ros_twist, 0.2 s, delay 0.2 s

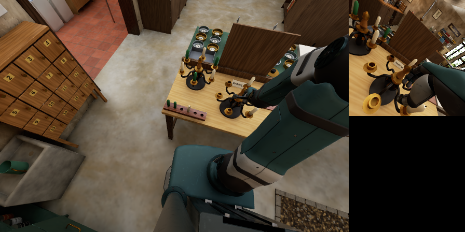R 460 -123 243, 4 0 -100, 94 -35 4, 29, tips 15 25 125, 24 69 125, 7 69 125. Base. Camera 0 184 886, 43 8 -90, 17 -98 0

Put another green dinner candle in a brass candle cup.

twist: {linear: {x: 0.037, y: 0.227, z: -0.074}, angular: {x: 0.00, y: 0.01, z: 0.55}}
gripper: {position: 0.029}
thumb: {thumb_x: 0.000, thumb_y: 0.000, thumb_z: 0.000}
index: {index_x: 0.000, index_y: 0.000, index_z: 0.000}
middle: {middle_x: 0.000, middle_y: 0.000, middle_z: 0.000}
cmd_vel: {linear: {x: 0.000, y: 0.000}, angular: {z: 0.00}}
